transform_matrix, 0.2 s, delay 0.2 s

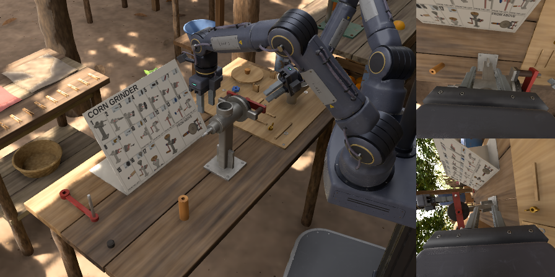R 433 -140 961, 58 71 -40, -16 -38 -91, 28. L 567 106 1042, 0 0 -100, -25 -97 0, 43. Base. Camera 94 1148 1856, 32 -70 -64, -91 -40 -1
right matrix: 0.796 -0.164 0.583 0.433 -0.596 -0.379 0.708 -0.140 0.105 -0.911 -0.400 0.961; gripper: 0.028
left matrix: 0.969 -0.246 0.001 0.567 -0.246 -0.969 -0.001 0.106 0.001 0.001 -1.000 1.042; gripper: 0.043
base: 0.000 0.000 0.000

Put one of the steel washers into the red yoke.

right matrix: 0.873 -0.292 0.391 0.419 -0.465 -0.739 0.487 -0.157 0.147 -0.607 -0.781 0.937
left matrix: 0.969 -0.245 0.002 0.567 -0.245 -0.969 -0.001 0.107 0.002 0.001 -1.000 1.042
